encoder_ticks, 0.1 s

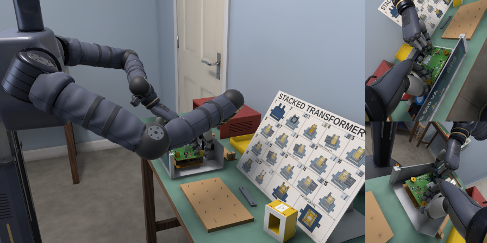R joints 57 21 -49 65 88 -100 -88, 543 -107 890, 0 0 -100, -57 82 0, 14, tips 15 31 124, 23 60 125, 6 60 125, -10 40 66, -22 39 60. L joints 74 30 -97 120 35 -72 74, 449 7 892, 0 0 -100, -90 43 0, 12, tips 15 -32 125, 24 -60 125, 7 -59 125, -10 -40 66, -21 -39 59. Torso joints 707. Base. Camera 244 -1076 1397, 22 90 -37, 97 -24 -2
2701,2284,1485,2793,3053,913,1050,14,15,31,124,23,60,125,6,60,125,-10,40,66,-22,39,60,2891,2391,948,3418,2448,1231,2891,12,15,-32,125,24,-60,125,7,-59,125,-10,-40,66,-21,-39,59,707,0,0,2048

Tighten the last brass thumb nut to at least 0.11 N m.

2687,2296,1497,2819,3048,939,1098,9,16,38,122,23,59,125,6,59,124,-10,40,65,-21,40,59,2896,2403,943,3411,2463,1278,2838,0,16,-43,122,23,-59,125,6,-57,124,-10,-40,65,-21,-39,58,706,0,0,2048
